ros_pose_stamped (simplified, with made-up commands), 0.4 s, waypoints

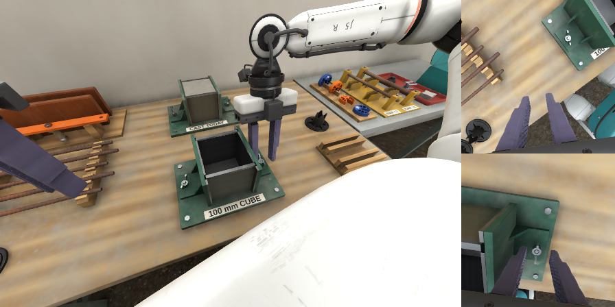R 318 -244 850, -28 6 -96, -21 -98 0, 40. L 347 112 984, 0 0 -100, -67 -74 0, 28. Base. Head -30 50. Camera 137 -38 1177, 56 -32 -77, -50 -87 0
right_pose: {position: {x: 0.3179, y: -0.2441, z: 0.8500}, orientation: {x: -0.984, y: 0.103, z: 0.143, w: 0.014}}
right_gripper: {position: 0.0400}
left_pose: {position: {x: 0.3471, y: 0.1121, z: 0.9839}, orientation: {x: 0.933, y: -0.360, z: 0.000, w: 0.001}}
left_gripper: {position: 0.0278}
base: {forward: 0.0000, left: 0.0000, turn_left: 0.000}
head: {pan: -0.524, tilt: 0.872}

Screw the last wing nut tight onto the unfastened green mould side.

right_pose: {position: {x: 0.3181, y: -0.2465, z: 0.8497}, orientation: {x: -0.995, y: 0.104, z: 0.008, w: 0.000}}
left_pose: {position: {x: 0.3470, y: 0.1120, z: 0.9838}, orientation: {x: 0.933, y: -0.360, z: 0.000, w: 0.001}}
base: {forward: 0.0000, left: -0.0001, turn_left: 0.000}
